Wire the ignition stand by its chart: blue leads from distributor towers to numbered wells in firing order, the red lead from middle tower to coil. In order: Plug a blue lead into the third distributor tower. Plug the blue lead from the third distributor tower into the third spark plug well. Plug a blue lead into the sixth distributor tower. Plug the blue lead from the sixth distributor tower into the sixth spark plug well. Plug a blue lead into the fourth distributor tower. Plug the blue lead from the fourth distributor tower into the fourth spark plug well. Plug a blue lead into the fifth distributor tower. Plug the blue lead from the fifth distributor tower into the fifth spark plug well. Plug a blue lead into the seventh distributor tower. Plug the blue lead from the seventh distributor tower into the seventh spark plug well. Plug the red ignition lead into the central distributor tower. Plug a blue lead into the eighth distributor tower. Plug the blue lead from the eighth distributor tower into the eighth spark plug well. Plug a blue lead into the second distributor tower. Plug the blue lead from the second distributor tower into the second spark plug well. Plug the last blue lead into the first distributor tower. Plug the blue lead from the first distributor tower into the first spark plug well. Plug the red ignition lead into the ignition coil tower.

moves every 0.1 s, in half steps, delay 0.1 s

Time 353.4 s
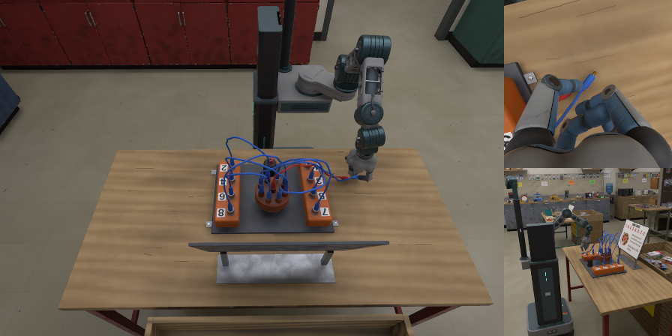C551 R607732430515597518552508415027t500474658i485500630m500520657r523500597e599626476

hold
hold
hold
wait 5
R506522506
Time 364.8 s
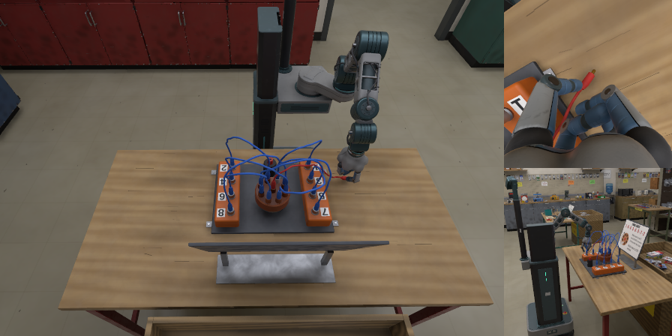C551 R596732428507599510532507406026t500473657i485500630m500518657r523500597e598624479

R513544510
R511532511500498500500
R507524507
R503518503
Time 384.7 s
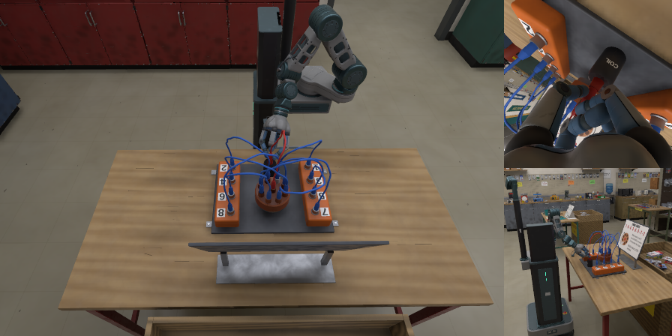C551 R518718443475563426594497466010t500489658i485500630m500518657r523500597e565619511

R500496500
hold
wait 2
Rt500490498m500504500
Rm500506500
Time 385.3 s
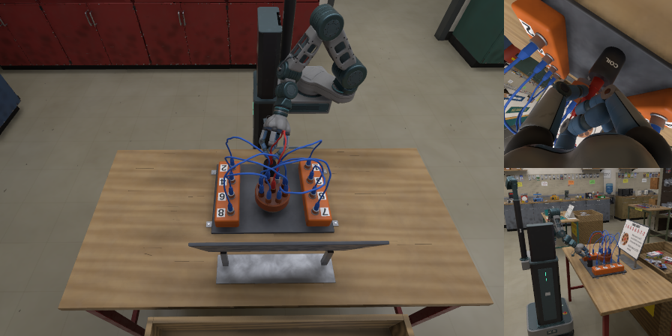C551 R518718443475563427594497466010t500489658i485500630m500518657r523500597e566619511

Rt500490498m500507500
Rt500486500m500506500
Rt500492501m500501500
Rt500496502m500498500
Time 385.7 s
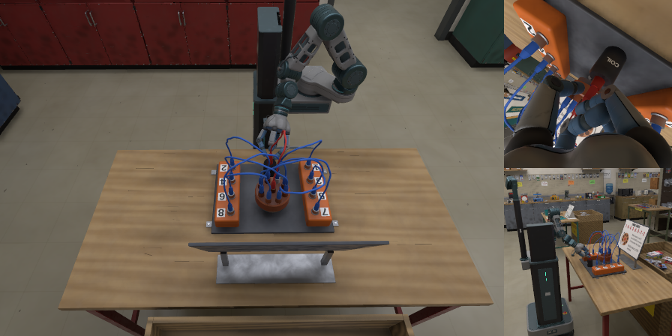C551 R518717443475563427594498466028t500477656i485500630m500524657r523500597e566619511

hold
Rt500502501
hold
hold
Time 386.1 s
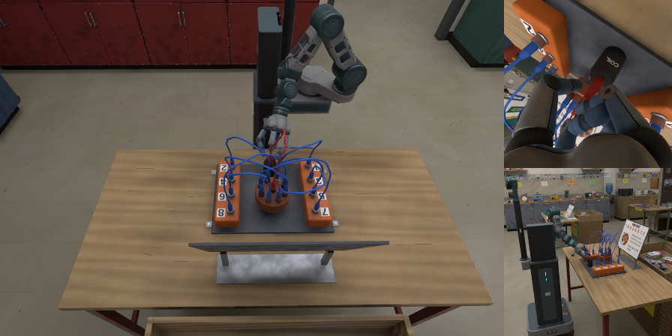C551 R518717443475563427594497466030t500474658i485500630m500523657r523500597e566619511

hold
R504494499500498500500
R508486497501498501500
R510482498501498504500
R510484498501496504500
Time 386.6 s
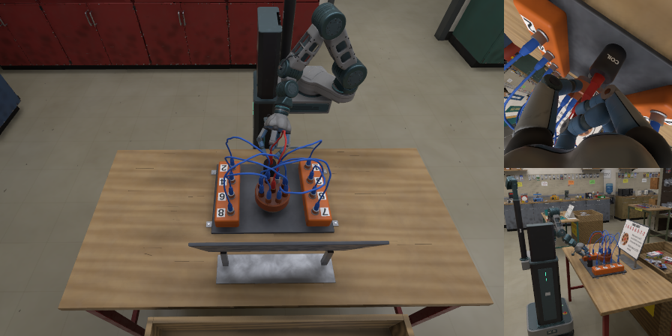C551 R519715442475563427594498467029t500474658i485500630m500522657r523500597e568618511

R506490500
hold
hold
hold
Rt500513500m500490498
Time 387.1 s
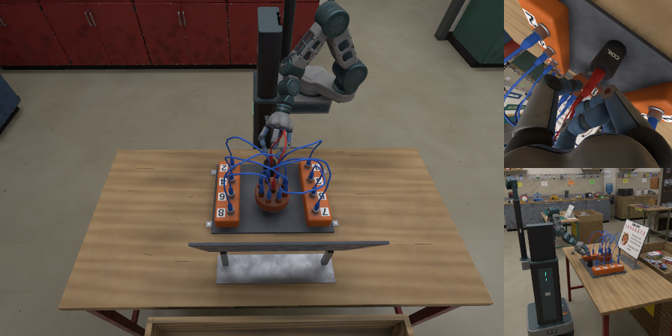C551 R521714442476563427595500468029t500474658i485500630m500522657r523500597e570617512

Rt500515498m500486494
Rt500516497m500486494
Rt500520492m500486493
Rt500521491m500488494
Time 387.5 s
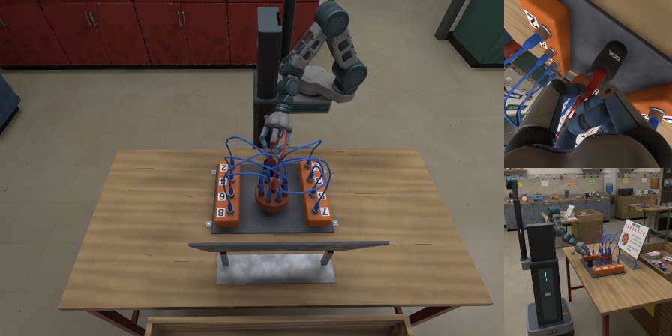C551 R520714443475563427595500468008t500485658i485500630m500511653r523500597e570617512

Rt500521489
R506502497t500519490m500486493
Rm500485492
hold
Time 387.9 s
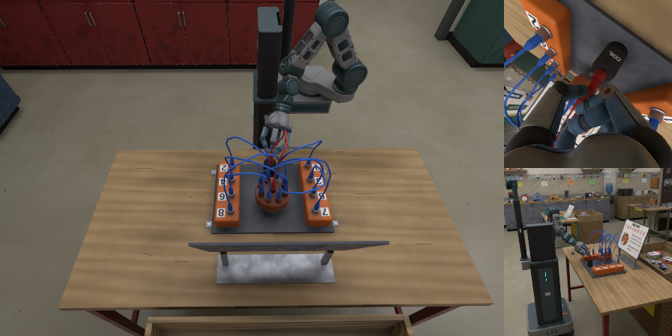C551 R520713443475563427595500468005t500488658i485500630m500512654r523500597e570617512

hold
R501508499
R497514500
R497522500501500499500
R500528500
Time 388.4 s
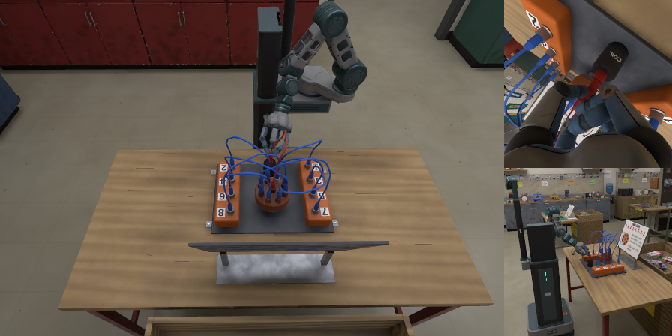C551 R519714443475563426595500468005t500488658i485500630m500513654r523500597e569617512

R500534500
R501538499
R501540499
R501540499
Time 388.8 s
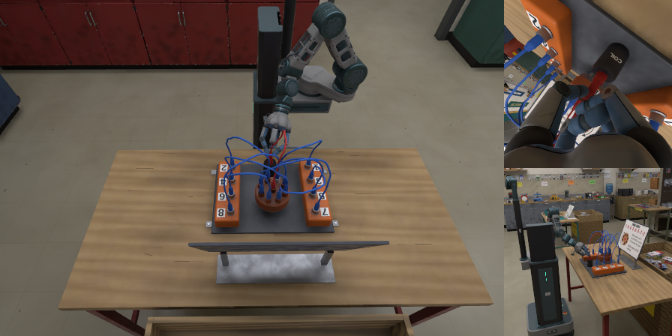C551 R519714443475561425595501468005t500489657i485500630m500513653r523500597e568618512

R503536500
R503530500
R503528497
hold
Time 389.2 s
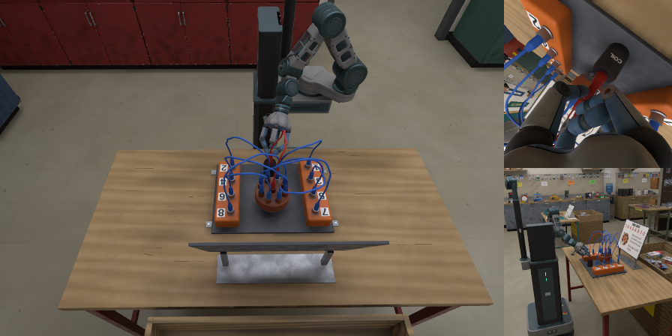C551 R519714443475561425595501468005t500489657i485500630m500513653r523500597e568618512

hold
R503512500
R504496499
R503494497
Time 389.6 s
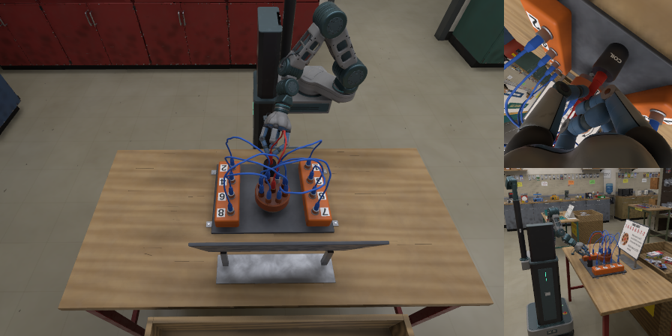C551 R519714443475562426595500468005t500489657i485500630m500513654r523500597e569617512

hold
R501498499
hold
hold
Rt500490498m500507499
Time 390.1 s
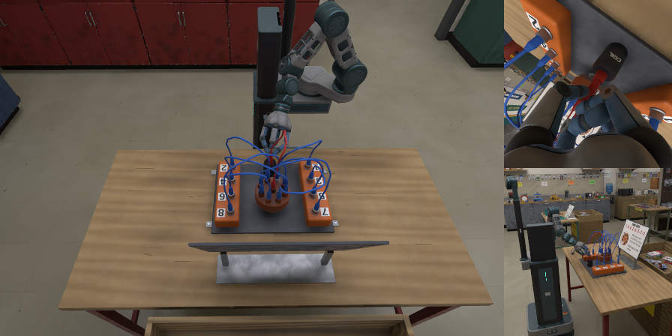C551 R519713443475564427595500468005t500489657i485500630m500513655r523500597e570617512

hold
Rt500490498
Rt500486500m500504501
Rt500491502m500498502
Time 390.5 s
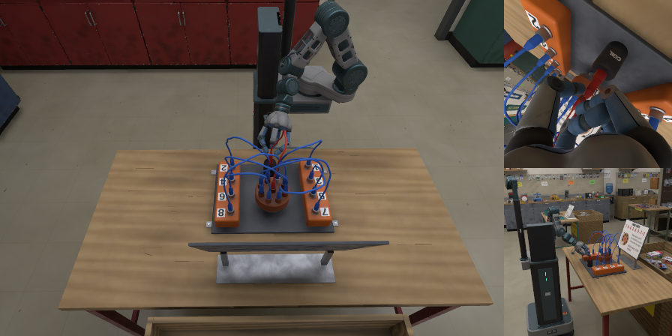C551 R519713443475564427595500468020t500480655i485500630m500519654r523500597e570616512

Rt500495502m500494501
Rt500500502m500494501
Rm500497502
Rm500500502
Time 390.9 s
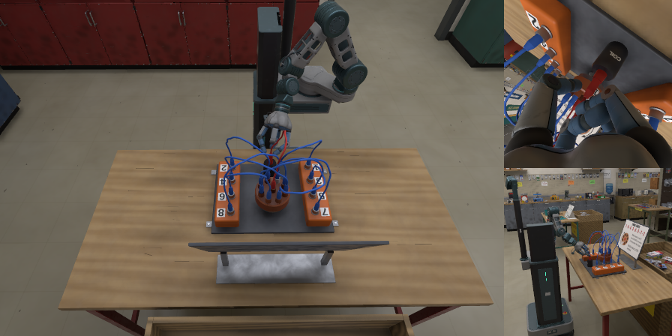C551 R519713443475564427595500468024t500473657i485500630m500516655r523500597e570617512

Rt500501500m500501502
Rm500502503
Rm500501502
Rm500500501
R501498504m500499499
R503496511
R507494521
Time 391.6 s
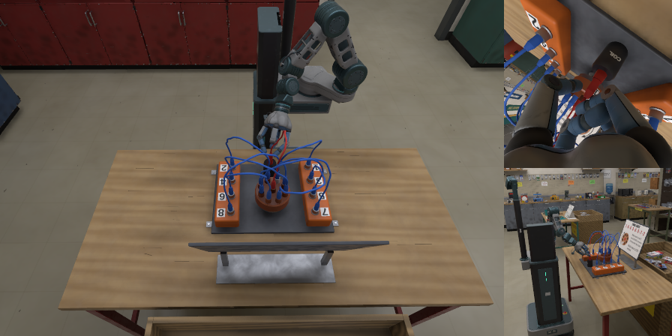C551 R519713443475564427595500468024t500474657i485500630m500517659r523500597e570616512

R510492532
R512476523499500499500
R506448497497504494500
R510430487499514493500
